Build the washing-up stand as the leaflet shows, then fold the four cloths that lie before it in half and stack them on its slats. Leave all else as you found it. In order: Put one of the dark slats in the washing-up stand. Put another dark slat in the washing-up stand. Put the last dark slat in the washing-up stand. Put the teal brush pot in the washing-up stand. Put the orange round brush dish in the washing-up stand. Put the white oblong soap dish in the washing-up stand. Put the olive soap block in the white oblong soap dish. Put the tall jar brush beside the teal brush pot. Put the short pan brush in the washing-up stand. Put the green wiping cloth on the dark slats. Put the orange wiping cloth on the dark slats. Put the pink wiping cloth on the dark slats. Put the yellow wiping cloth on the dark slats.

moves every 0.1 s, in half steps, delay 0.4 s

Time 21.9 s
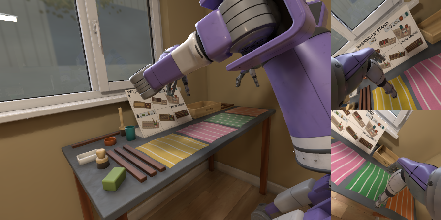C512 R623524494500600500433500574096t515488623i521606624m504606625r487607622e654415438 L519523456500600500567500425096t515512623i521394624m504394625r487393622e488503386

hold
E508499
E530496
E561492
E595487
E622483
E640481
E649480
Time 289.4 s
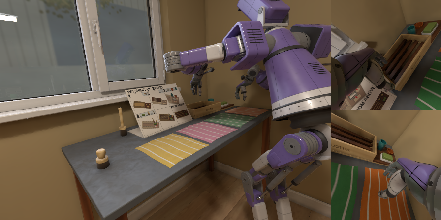C512 R638552550500600500477500597052t515513624i524580625m507580626r490540566e705543503 L554536537500600500523500403068t515495624i524412625m506412625r490459566e514484455

B485535549
B484536551
B484536550
B485535548
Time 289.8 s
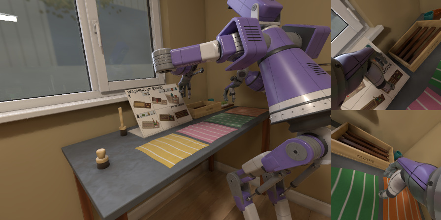C512 R612552539500600500465500594052t515513624i524580625m507580626r490540566e686543502 L531536516500600500535500406068t515495624i524412625m506412625r490459566e502484431

B485535548
B486532544
B487529541
B489526536
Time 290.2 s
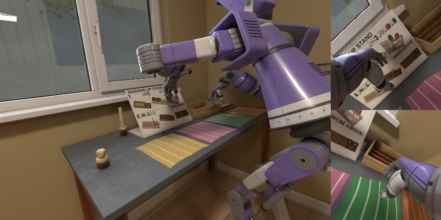C512 R584552523500600500451500587052t515513624i524580625m507580626r490540566e663543498 L507536488500600500549500413068t515495624i524412625m506412625r490459566e492484400

B490523531
B492519525
B495514519
B497509513
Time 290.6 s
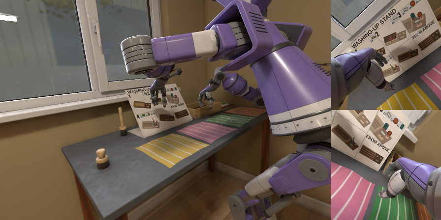C512 R562552506500600501440500580052t515513624i524580625m507580626r490540566e643543490 L490536461500600500560500420068t515495624i524412625m506412625r490459566e487484371

hold
B500502501
B500505500
B500509500
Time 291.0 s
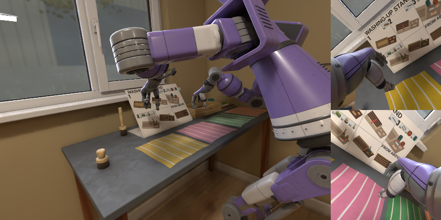C512 R551552495500600501435500576052t515513624i524580625m507580626r490540566e631543485 L483536445500600501565500424068t515495624i524412625m506412625r490459566e485484353

B501513500
B501517500
B501520500
B501524500
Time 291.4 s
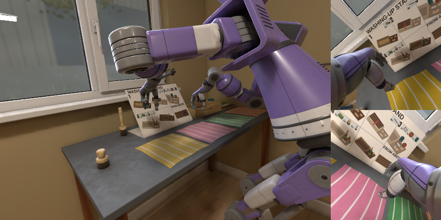C512 R549552494500600500435500576052t515513624i524580625m507580626r490540566e629543484 L482536444500600500566500425068t515495624i524412625m506412625r490459566e485484350

B502527500
B502530500
B502532500
B502534500
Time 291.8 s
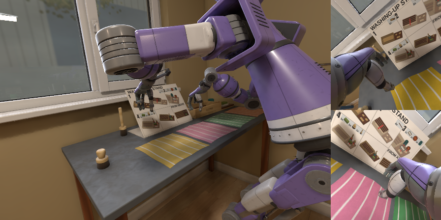C512 R543552489500600500435500576052t515513624i524580625m507580626r490540566e624543480 L475536439500600500566500425068t515495624i524412625m506412625r490459566e479484346

B502536500
B502537500
B502538500
B503538500
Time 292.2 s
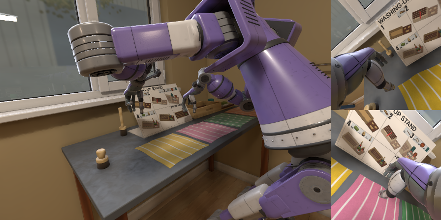C512 R532552481500600500435500576052t515513624i524580625m507580626r490540566e614543472 L465536431500600500566500425068t515495624i524412625m506412625r490459566e469484339

B503538500
B502538501
B502537501
B502537500
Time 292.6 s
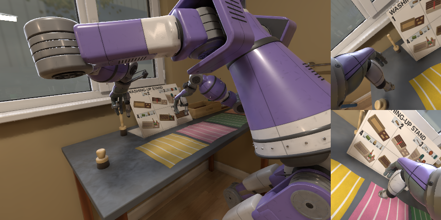C512 R519552471500600501435500576052t515513624i524580625m507580626r490540566e601543462 L452536421500600500566500425068t515495624i524412625m506412625r490459566e456484329

B502534499
B502532500
B502529500
B502527500
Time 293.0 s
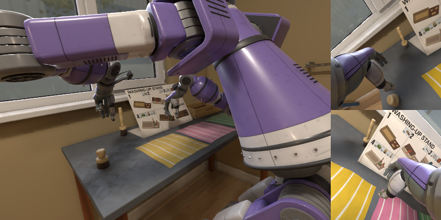C512 R506552461500600501434500575052t515513624i524580625m507580626r490540566e588543452 L439536411500600500566500425068t515495624i524412625m506412625r490459566e443484319

B501524500
B501522500
B501517500
B501513500
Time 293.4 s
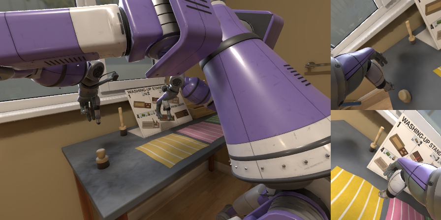C512 R495552453500600501434500576052t515513624i524580625m507580626r490540566e576543444 L428536403500600500566500425068t515495624i524412625m506412625r490459566e432484310

B501510500
B501506500
hold
hold
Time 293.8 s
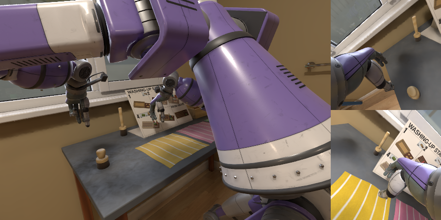C512 R488552448500600501434500576052t515513624i524580625m507580626r490540566e569543438 L421536398500600500566500425068t515495624i524412625m506412625r490459566e424484304

hold
E507500
E518500
E526500
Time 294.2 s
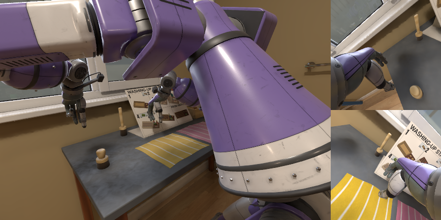C512 R487552447500600501434500576052t515513624i524580625m507580626r490540566e567543436 L419536396500600500566500425068t515495624i524412625m506412625r490459566e422484303

E521500
hold
hold
hold
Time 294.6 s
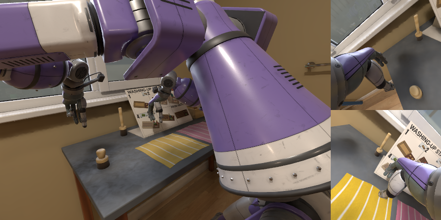C512 R487552447500600501434500576052t515513624i524580625m507580626r490540566e567543436 L419536397500600500566500425068t515495624i524412625m506412625r490459566e422484303

hold
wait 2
L500500506t500497500i500504500m500503500
L500500513t500492500i500509500m500508500
L502498524t500488500i500512500m500512500
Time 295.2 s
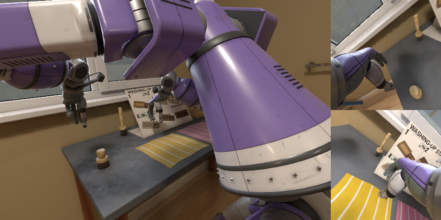C512 R487552447500600501434500576052t515513624i524580625m507580626r490540566e567543436 L419536397500600500566500425068t515495624i524412625m506412625r490459566e422484303

L504498536t500498500i500501500m500501500
L506496550t500493499i500503500m500503499r500500499
L506496560t500498500i500503500m500503500r500501500
L507496564t500496500
L506496563500498500500t500497500i500502500m500502500
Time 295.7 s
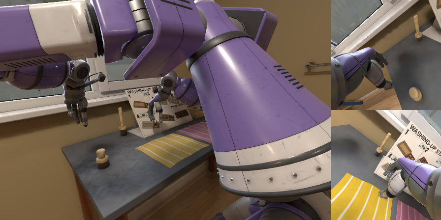C512 R487552447500600501434500576052t515513624i524580625m507580626r490540566e567543436 L419536399500600500566500425053t515488624i524420625m506420625r490459566e421485306

L506496563t501490499i500504500m500504499r500499498
L507496564t500499500i500501500m500501500r500499500
L506496563t500502500i500499500r500500501e499502567
L506498563i500498500
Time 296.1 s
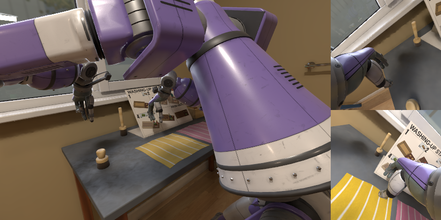C512 R487552447500600501434500576052t515513624i524580625m507580626r490540566e567543436 L421535411500600500566500425045t515483624i524424625m506424625r490460566e418489319

L507496564m500499500
L507498564
L507496564
L506496563501498502500
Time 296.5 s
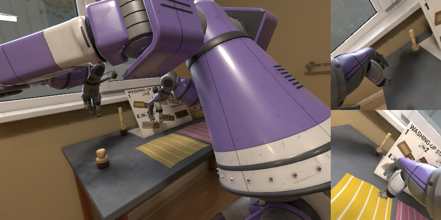C512 R487552447500600501434500576052t515513624i524580625m507580626r490540566e567543436 L422534425500600500566500425039t515480624i524426625m506426625r490460566e417491334

L507494564
L507496564
L506496563
L506496563e521490558
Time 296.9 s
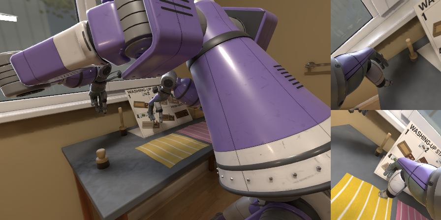C512 R487552447500600501434500576052t515513624i524580625m507580626r490540566e567543436 L424534439500600500566500425042t515481624i524425625m506425625r490460566e419492348

L509498563
L515500564500498500500
L519500563
L522502560
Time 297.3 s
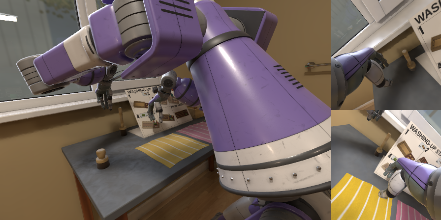C512 R487552447500600501434500576052t515513624i524580625m507580626r490540566e567543436 L425533453500600500567500426042t515482624i524425625m506425625r490460566e423492362

L521508553
L518516543
L510526528
L505530512
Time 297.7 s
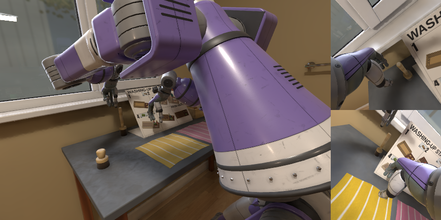C512 R487552447500600501434500576052t515513624i524580625m507580626r490540566e567543436 L428532466500600499568499426042t515482624i524425625m506425625r490460566e429490375

L501524504
L500516500
L500508500
hold
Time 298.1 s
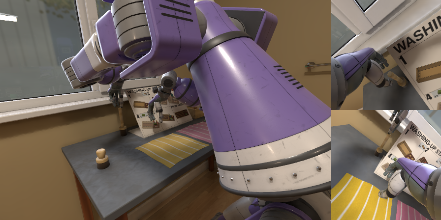C512 R487552447500600501434500576052t515513624i524580625m507580626r490540566e567543436 L432536477500600499568499426042t515482624i524425625m506425625r490460566e436491384

hold
hold
hold
hold
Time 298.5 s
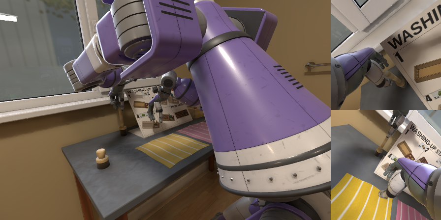C512 R487552447500600501434500576052t515513624i524580625m507580626r490540566e567543436 L432540477500600500568500426042t515482624i524425625m506425625r490460566e437493384

L497500497
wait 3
L500504500
L500508500
L500516500e500500500
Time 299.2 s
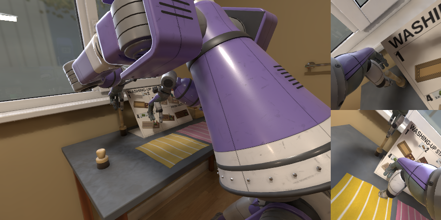C512 R487552447500600501434500576052t515513624i524580625m507580626r490540566e567543436 L432540477500600500568500426042t515482624i524425625m506425625r490460566e436493383

L501522502500502500500
L500518503
L501514502
hold
hold
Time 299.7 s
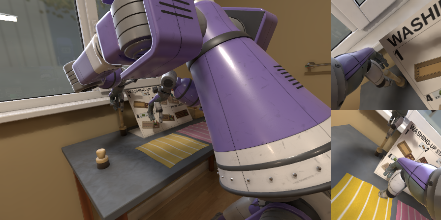C512 R487552447500600501434500576052t515513624i524580625m507580626r490540566e567543436 L432542477500600500568500426042t515482624i524425625m506425625r490460566e437494383

hold
Lt500495500i500505500m500505500
hold
Li500505500m500505500
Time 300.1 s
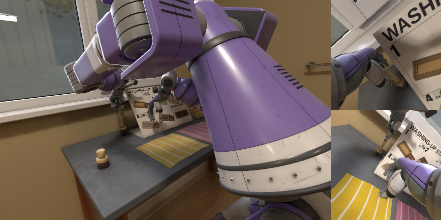C512 R487552447500600501434500576052t515513624i524580625m507580626r490540566e567543436 L432545477500600500567500426042t515482624i524425625m506425625r490460566e437495384

Lt500497500i500505500m500505500
Lt500497500i500505500m500505500
Lt500497500i500505500m500505500
Lt500497500i500505500m500505500
Lt500497500i500505500m500505500
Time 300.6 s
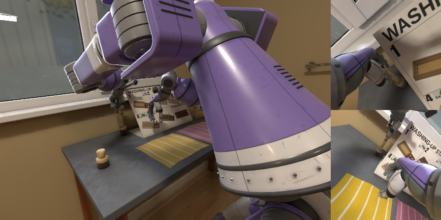C512 R487552447500600501434500576052t515513624i524580625m507580626r490540566e567543436 L432544477500600500567500426033t515477624i524429625m506429625r490460566e437495383

Lt500496500i500505500m500505500
Li500505500m500505500
Lt500496500i500505500m500505500
Lt500499500i500505500m500505500
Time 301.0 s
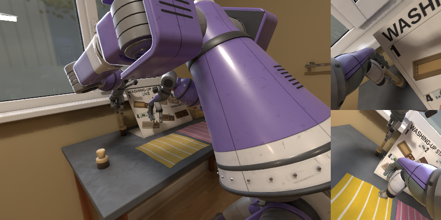C512 R487552447500600501434500576052t515513624i524580625m507580626r490540566e567543436 L432544477500600500567500426023t515474624i524436625m506436625r490460566e437495383

Lt500501500i500500499m500505500
Lt500496499i499502499m500501499
Lt501488497i499504498m500502498r500499498
Lt501487497i499505499r500500497
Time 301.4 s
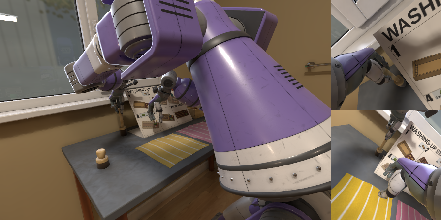C512 R487552447500600501434500576052t515513624i524580625m507580626r490540566e567543436 L432544477500600500567500426015t515471624i524441626m506442625r490460566e437495383

Lm500504498r500500497
Li499506498r500500497
Li499507498r500500497
Lm500505498r500500497
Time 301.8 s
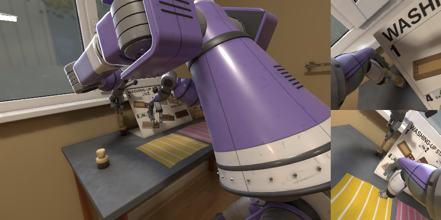C512 R487552447500600501434500576052t515513624i524580625m507580626r490540566e567543436 L432544477500600500567500426013t515471624i524442625m506444625r490460566e437495383

Lr500500497
L499498498t501489497r500499497
L499492498t501488497r500499497
L500480497
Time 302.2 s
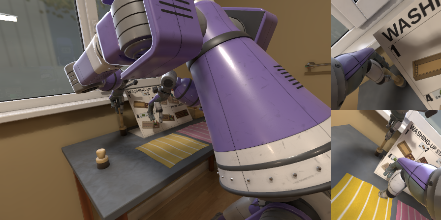C512 R487552447500600501434500576052t515513624i524580625m507580626r490540566e567543436 L432544477500600500567500426012t515470624i524442625m506443625r490460562e437495383

L499470496i498507497r500499498
L497460487502498499500m499505497
L494456474t501487496r499499499
L492458462500500500500
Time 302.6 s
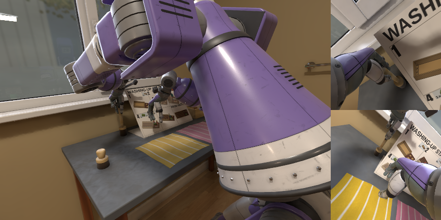C512 R487552447500600501434500576052t515513624i524580625m507580626r490540566e567543436 L432544477500600500567500426012t515470624i524443626m506444625r490459558e437495383

L487464451i498508497m500505498r500499500
L486470444t501487496
L485472439e465486446
L486474441e469484448
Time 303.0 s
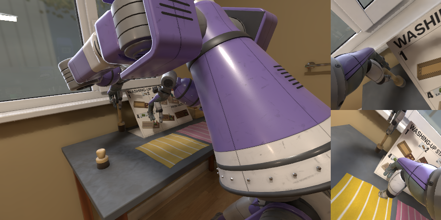C512 R487552447500600501434500576052t515513624i524580625m507580626r490540566e567543436 L431536474500600501568500426011t515469624i524443625m506444625r490458556e434492381

L485474439e472488445
L485472439e476490447
L485476439e478490446
L485476439e480488446
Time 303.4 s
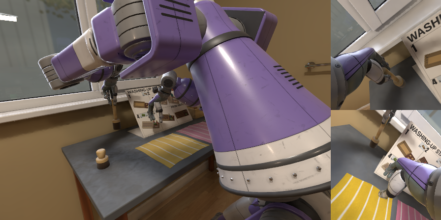C512 R487552447500600500434500576052t515513624i524580625m507580626r490540566e567543436 L428529462500600501568501426011t515469624i524442625m506444625r490457556e426489370

L482478439e482490442
L478484440e485492439
L474492441e488496439
L471496441e490494435
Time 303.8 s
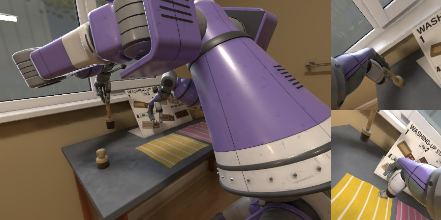C512 R487552447500600500434500576052t515513624i524580625m507580626r490540566e567543436 L425523449500600501568501426011t515469624i524442625m506444625r490457556e420487358

L470498439
L470496439
L470498439
L468500441
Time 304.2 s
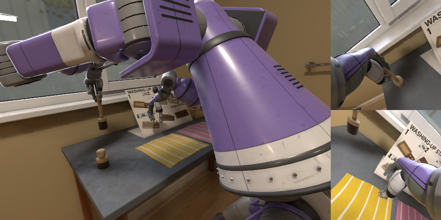C512 R487552447500600501434500576052t515513624i524580625m507580626r490540566e567543436 L421520436500600501568501426011t515469624i524442625m506444625r490457556e417485345

L469500442
L467498439
L470498439
L470498439
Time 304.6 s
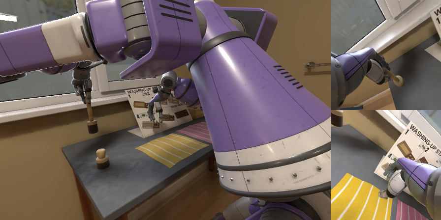C512 R487552447500600500434500576052t515513624i524580625m507580626r490540566e567543436 L414519423500600501568500426011t515469624i524442625m506444625r490457556e416484331

L468498441
L468498441
L470498439
L468498441
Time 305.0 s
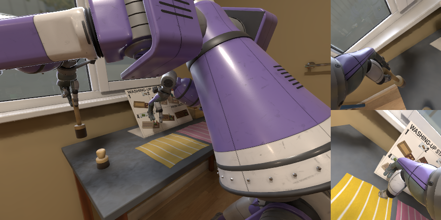C512 R487552447500600500434500576052t515513624i524580625m507580626r490540566e567543436 L407519410500600500568500426011t515469624i524442625m506444625r490457556e418483317

L468498441
L472500445
L477498454
L483498467
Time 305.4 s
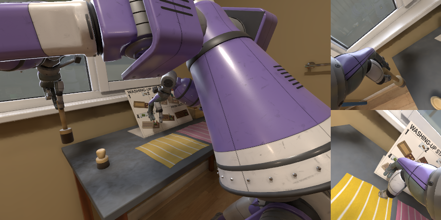C512 R487552447500600500434500576052t515513624i524580625m507580626r490540566e567543436 L400519397500600500568500426011t515469624i524442625m506444625r490457556e422481303

L489500481
L494500490
hold
L500500500
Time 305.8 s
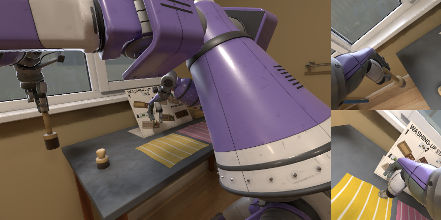C512 R487552447500600500434500576052t515513624i524580625m507580626r490540566e567543436 L394518385500600500568500426011t515469624i524442625m506444625r490457556e426478293

hold
hold
R496500495t500499500i500501500m500501500
R491500489500498500500
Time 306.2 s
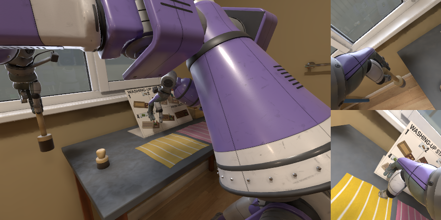C512 R487552447500600501434500576052t515513624i524580625m507580626r490540566e567543436 L392518382500600500568500426011t515469624i524442625m506444625r490457556e428477291

R483500483500496500500
R475500474500494500500
R466500463500490500500 Lt502487496i498510496m500504498
R458500457500488500500
R454500452500488500500
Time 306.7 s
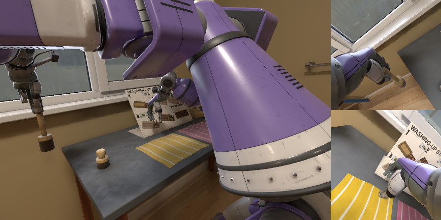C512 R486552446500600501434500575053t515513624i524581625m507581626r490540566e566544436 L392518382500600500568500426011t515469624i524442625m506444625r490457556e428477291

R456500451500488500500
R456500451500488500500
R455500449498488501500
R454498452498488501500e457494487
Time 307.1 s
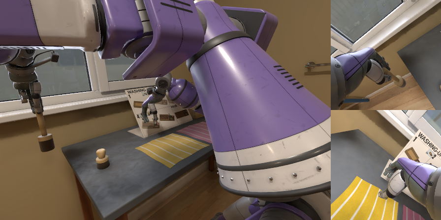C512 R479552438500600501429500571053t515513624i524581625m507581626r490540566e558544434 L392518382500600500568500426011t515469624i523443625m506444625r490457556e428477291

R456498454500488500500
R456500454500490500500
R454500452498490501500
R456500451498488501500
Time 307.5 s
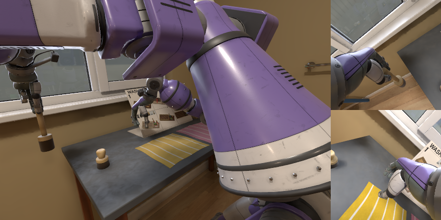C512 R469552428500600500423500564053t515513624i524581625m507581626r490540566e549545429 L392518382500600500568500426011t515469624i523443625m506444625r490457556e428477291

R456500451501488502500e461488485
R454500452501488502500e459478501
R454500452498488501500e455470515
R454500452498488501500e453464519
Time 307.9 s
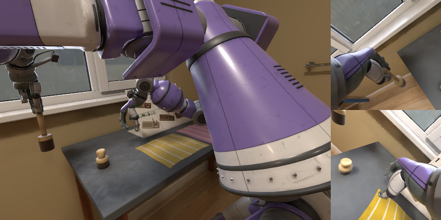C512 R459552417501600500418500558053t515513624i524581625m507581626r490540566e539543425 L392518382500600500568500426011t515469624i523443625m506444625r490457556e428477291

R456498451500488500500e452460517
R454498452500488500500e451456513
R454502452498488501500e452456509
R464510460498490501500e463464505
